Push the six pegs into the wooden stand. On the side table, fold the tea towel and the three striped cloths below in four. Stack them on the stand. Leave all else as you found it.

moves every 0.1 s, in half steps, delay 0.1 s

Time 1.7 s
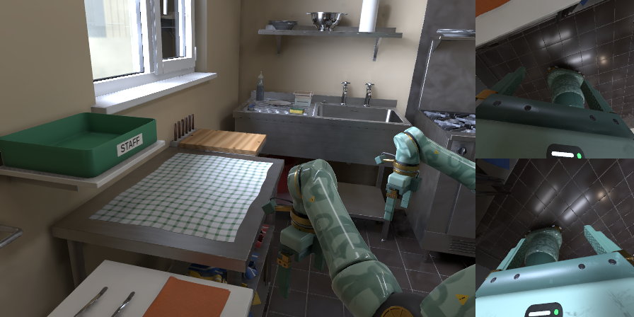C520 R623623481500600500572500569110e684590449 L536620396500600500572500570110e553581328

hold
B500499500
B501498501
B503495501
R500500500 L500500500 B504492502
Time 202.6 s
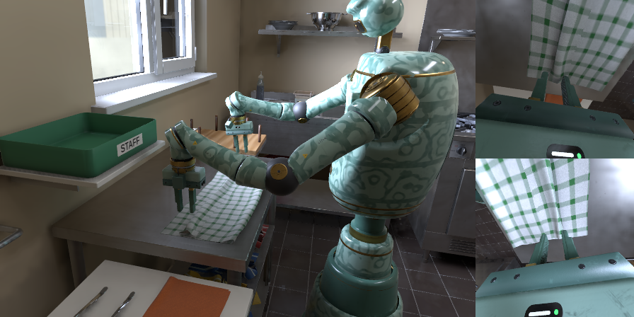C520 R509622609513599497404513524028e573578618 L467623472504600499597496475028e529580441

R519514485503500511500 L527516504
R519518485502500513494 L526518502501500501493
R520522488502500513500 L524520498502500504500
R520522491502500510500 L523522497e525524491
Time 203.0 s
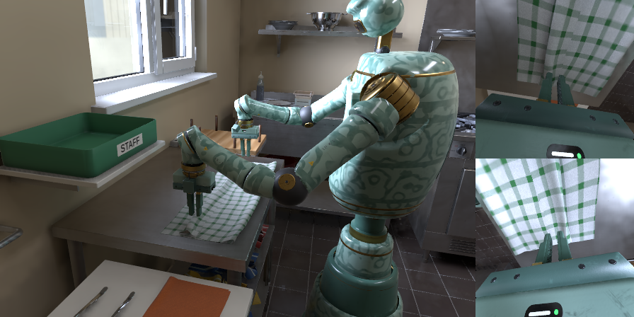C520 R513625605504600499403504525013e580583620 L473626473501600500597499475012e534585437

R518524495 L520524497
R514528497 L516528498
R508528497 L507526498
R504524498 L504524498
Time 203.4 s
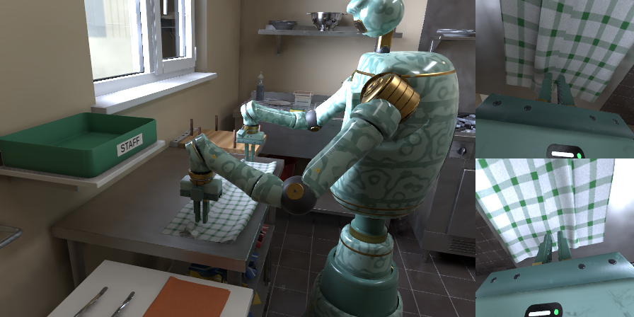C520 R516631604500600500403500525013e586588620 L478632472500600500597500475012e538589435

R503518500e505512489 L501518499
R500512500 L500514500
R500506500
hold
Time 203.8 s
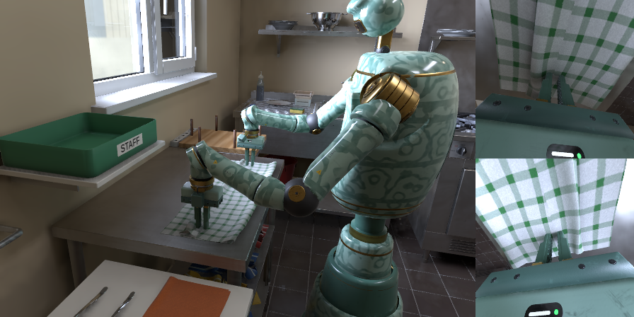C520 R517635604500600499403500525013e587590618 L478636472500600500597500475012e540591436

hold
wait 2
R500502500 L501502499
R500504500 L501504499
hold
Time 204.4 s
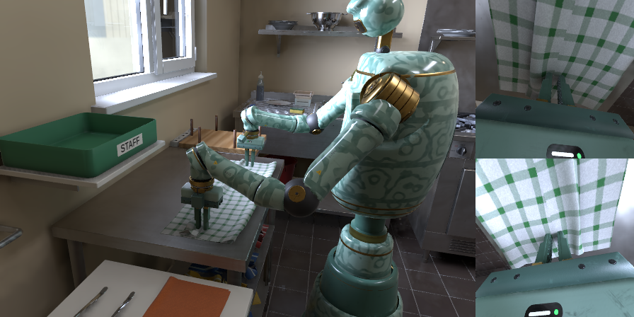C520 R517636604500600500403500525013e587590618 L478637472500600500597500475012e540591436

hold
R497502500500500500509 L496500502500500500510
R493502502500500500519 L492500503500500500519
R489502503 L490500504
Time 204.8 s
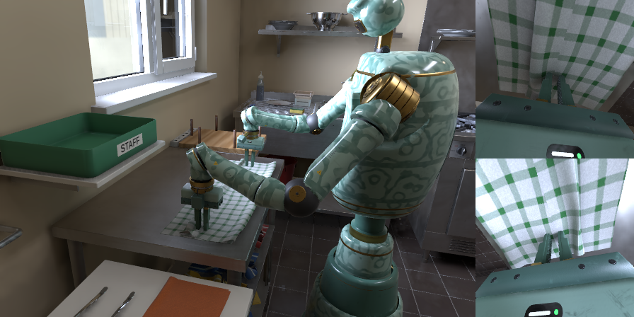C520 R516636604500600500403500524022e587590618 L478637472500600500597500475013e540591436

R489502503500500500510 L489500503500500500510
R490502502 L489500503
R490502502500500500509 L489500503500500500510
R489502503 L490500504
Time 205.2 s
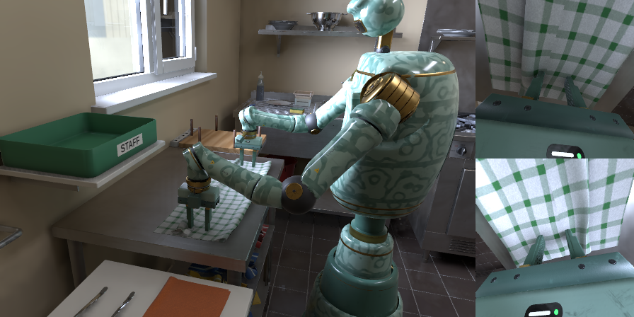C520 R514636605499600500403500524041e585590617 L475637473500600500597500475041e538590438

R489502503500500500510 L489500503500500500509
R489502503 L489500503
R490502502 L490500502
hold
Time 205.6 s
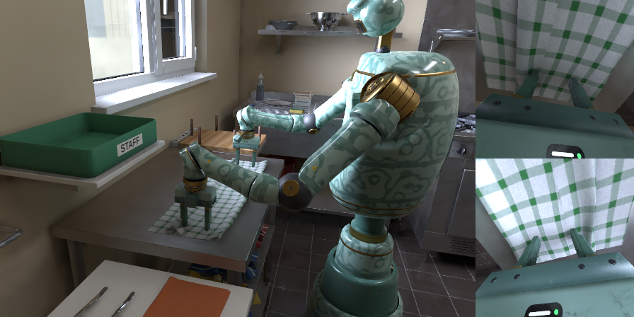C520 R512636605499600500403499524060e583589616 L473637473500600500597500475060e536589440

R499502501
hold
hold
R506502500500500497490 L506500500500500500489
R511502497500500497490 L511500497500500500477
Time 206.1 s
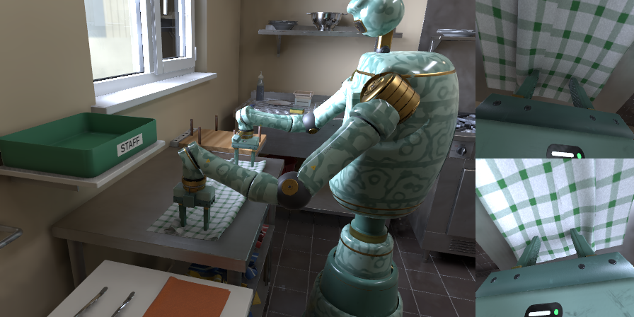C520 R511636605499600500403499524060e583589616 L472637474500600500597500475060e536588440

R515502495500500500490 L514500497
R515502495500500500476 L514500497500500500489
R514502497 L514500497
R514502497499500499490 L513502495500500500488
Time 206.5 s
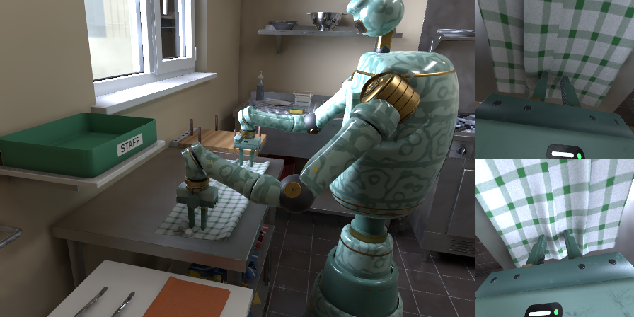C520 R513636605499600500403499524026e585589617 L475637473500600500597501475026e538590438

R514502497499500499490 L513500495
R514502497500500500497 L514500497
R510502498
R506502500
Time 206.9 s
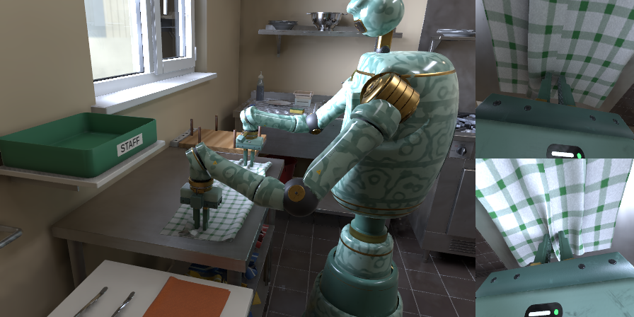C520 R516636604499600500403499524016e587590618 L477637472499600500597501475014e540591436

R503502500500500497496
R503502500500500497508
hold
hold
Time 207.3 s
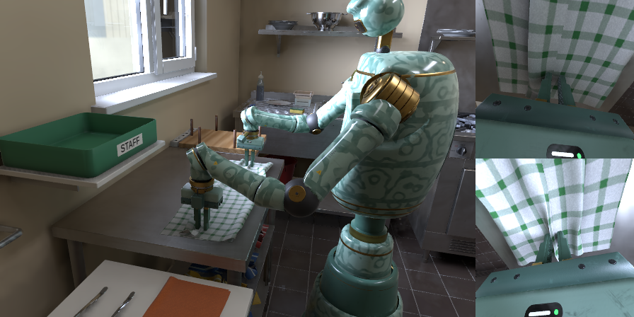C520 R516636604500600500403500524014e587590618 L478637472499600500597501475014e540591436

hold
R500504500502500504500 L500504500500500503500
R500506500502500507500 L500506500502500507500
hold
